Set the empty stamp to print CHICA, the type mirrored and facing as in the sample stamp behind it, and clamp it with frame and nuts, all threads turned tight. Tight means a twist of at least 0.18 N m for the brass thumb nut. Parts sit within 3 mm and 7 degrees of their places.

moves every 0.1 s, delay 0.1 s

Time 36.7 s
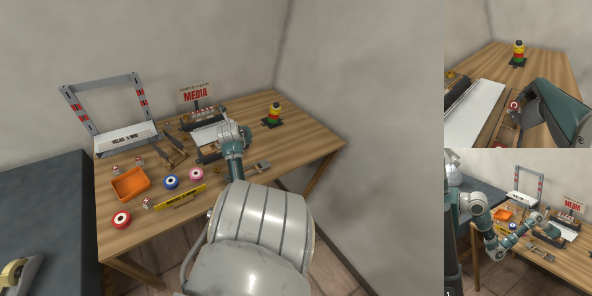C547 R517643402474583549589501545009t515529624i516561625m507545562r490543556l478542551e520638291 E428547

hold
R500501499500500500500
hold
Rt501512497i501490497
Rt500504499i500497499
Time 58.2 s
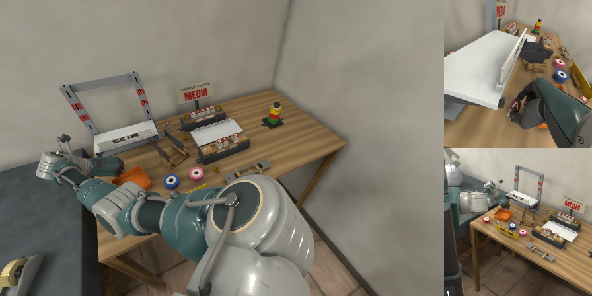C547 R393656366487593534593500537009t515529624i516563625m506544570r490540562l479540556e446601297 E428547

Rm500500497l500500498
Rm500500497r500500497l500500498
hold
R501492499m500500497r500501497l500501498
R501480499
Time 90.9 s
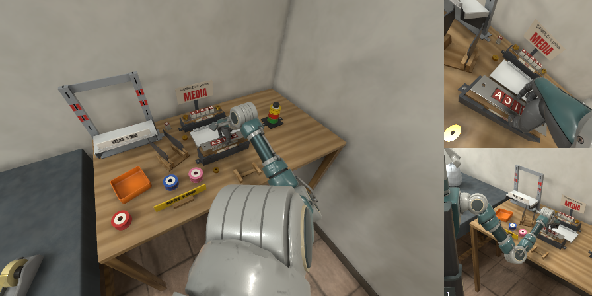C547 R504641396501600500453500588023t516521624i516573625m506545563r490543556l478542551e552621307 E428547

hold
hold
hold
R500500499501499500500
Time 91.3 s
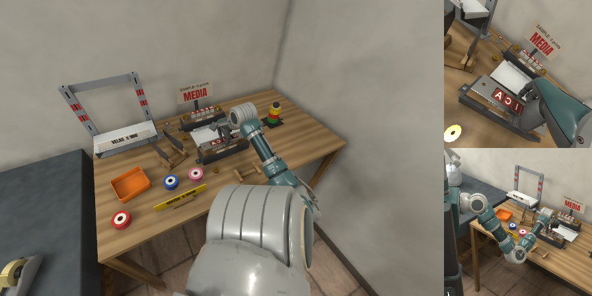C547 R504641396501600500453500588023t516521624i516573625m506545563r490543556l478542551e552621307 E428547

R500501499
R500501498500499500500
R500501499
hold
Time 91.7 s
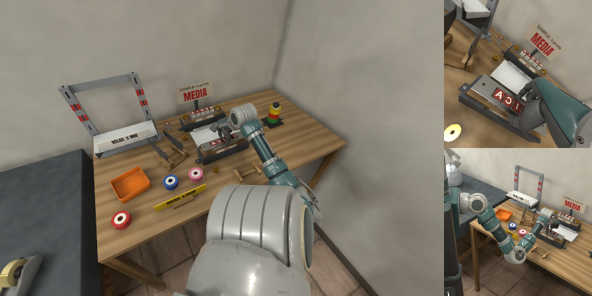C547 R504642396501600501452500588023t516521624i516573625m506545563r490543556l478542551e552621306 E428547

R500500500
R500501499
R499502499
R499503498
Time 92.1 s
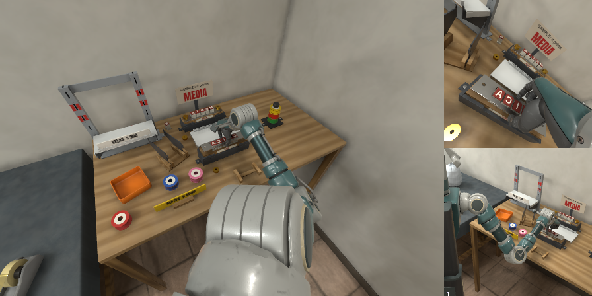C547 R504643396501600501452500588023t516521624i516573625m506545563r490543556l478542551e552621306 E428547

R500503499
R500503499
R500503499
R500502499
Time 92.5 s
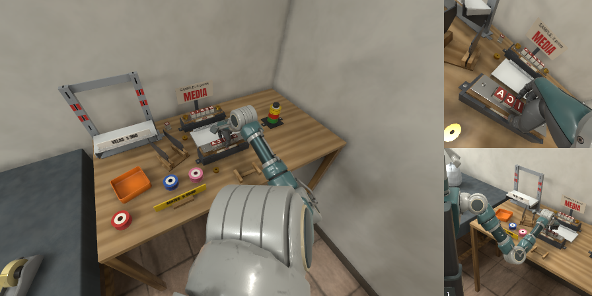C547 R504644396501600501452500588023t516521624i516573625m506545563r490543556l478542551e552621306 E428547

R500502499
R500503499
R500499499
hold
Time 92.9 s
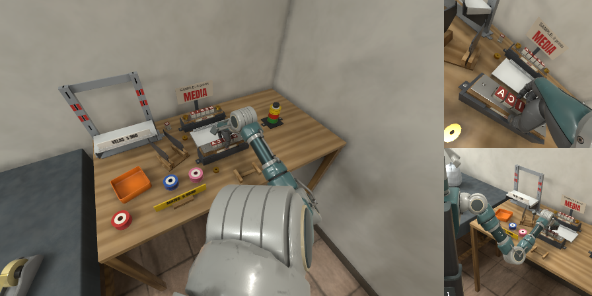C547 R504645396501600501452500588023t516521624i515573625m506545563r490543556l478542551e552622306 E428547

hold
hold
hold
hold
